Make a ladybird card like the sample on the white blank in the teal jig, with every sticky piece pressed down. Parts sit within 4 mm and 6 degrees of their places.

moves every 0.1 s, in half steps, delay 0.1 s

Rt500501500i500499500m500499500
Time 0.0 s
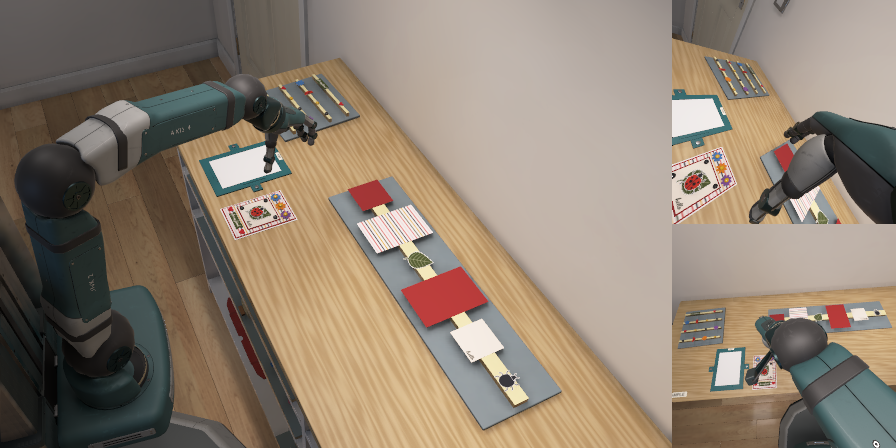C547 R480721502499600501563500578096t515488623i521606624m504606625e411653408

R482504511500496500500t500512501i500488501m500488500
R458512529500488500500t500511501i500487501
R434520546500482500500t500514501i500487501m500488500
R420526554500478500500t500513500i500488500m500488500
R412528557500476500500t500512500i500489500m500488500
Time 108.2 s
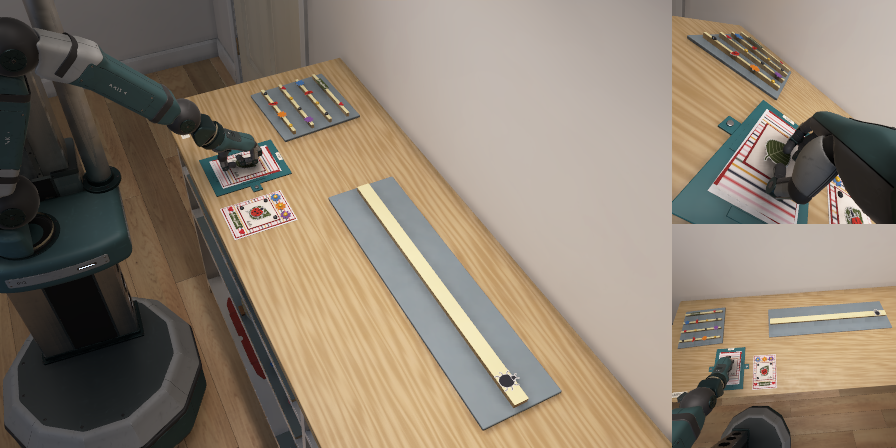C547 R447768543497600508594500534008t517530607i518563608m506543574e364657497

Rt500502500
Rt500499499
Rt501501499i501497499m500500498
Ri500499499m500501500
Rt500503500i500497499m500500498
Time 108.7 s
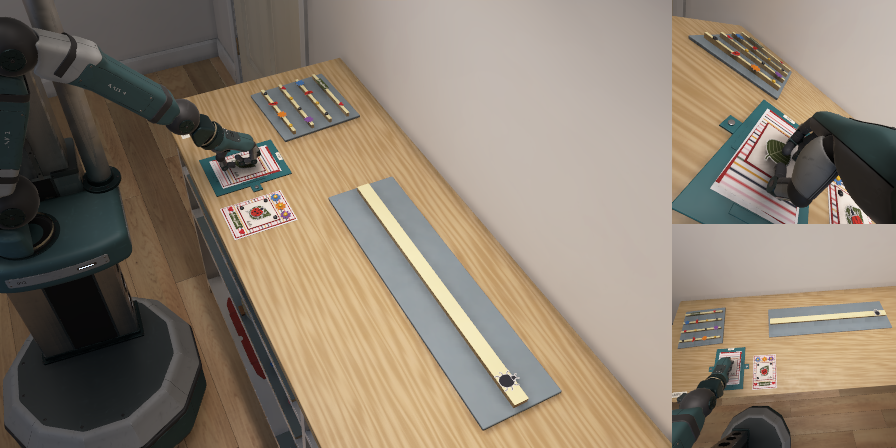C547 R447768543497600508594500534006t518531606i518560607m506544573e364657497

Rt500501501i500501501m500500501
Ri500501501
hold
Rm500500501
hold
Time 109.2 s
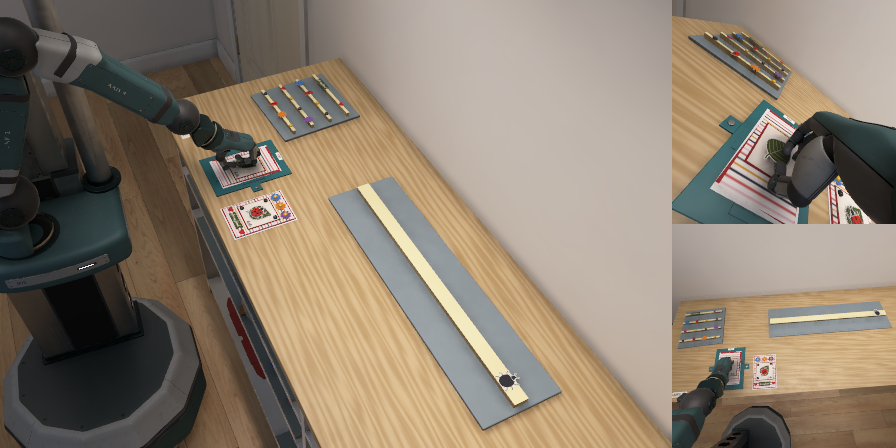C547 R447768543497600508594500534005t518532607i518561608m506543574e364657497

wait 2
R500502500
R500510500
R500514500
R500512500
R500510500t500501499
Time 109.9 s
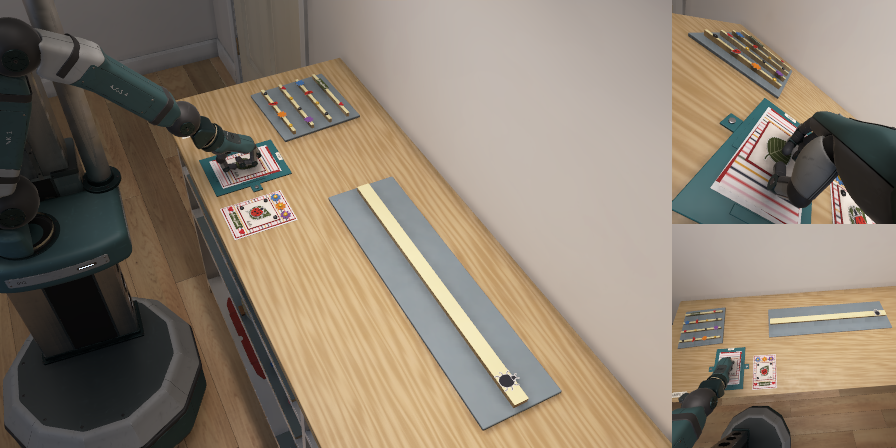C547 R447770544498600508594499534005t518532607i518561607m506543574e365658497

Ri499501501
R498508499t500498499i499504501
R496508499i499505501
Rt500497500i499506502
R496506499
Ri499505503
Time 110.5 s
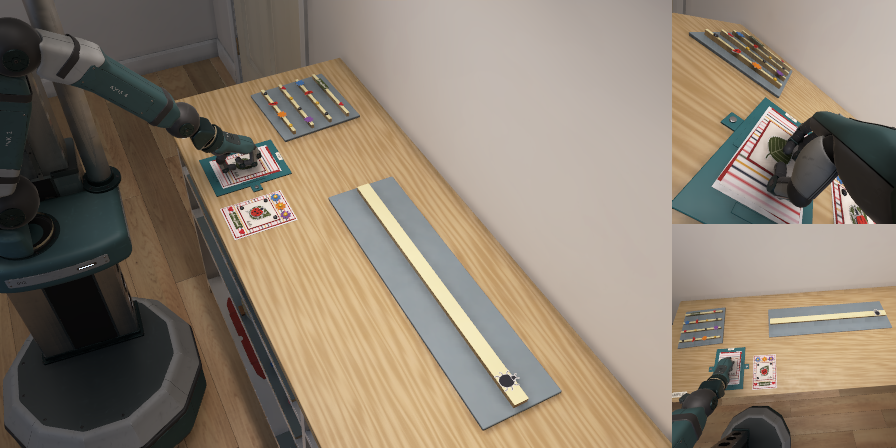C547 R447770543498600509594499534008t518530606i518563606m506543574e365658497

Ri499504503
hold
Rt499499501
R498502499t499497501i498505503
R498494499499500502500i498506503
R504476501494494502500t500498500
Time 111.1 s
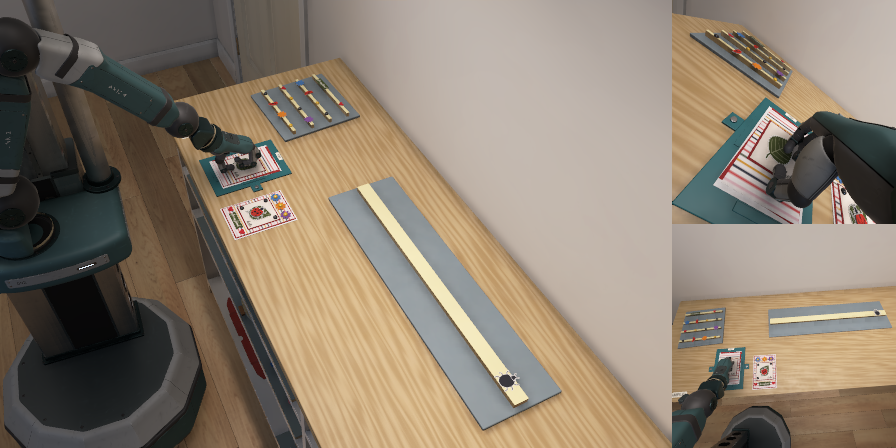C547 R446769543497600508594500534013t517527607i517567609m506543574e364657497

R516454504489484497500t500500499i499503501
R540452507488482493500t499491500i499507498
R568468513490490495500t499491501i499506498
R590486516i500504498
R596494516498504499500t500498499
